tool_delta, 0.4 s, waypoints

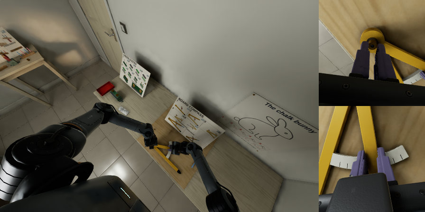R 90 977 87, -42 91 8, 19 0 98, 21. L -62 946 115, 0 100 0, 100 0 10, 14. Base. Camera 1011, 0 89 45, 100 0 0

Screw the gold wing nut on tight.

R498498504500500500481 L499500500500500390500 B500500500
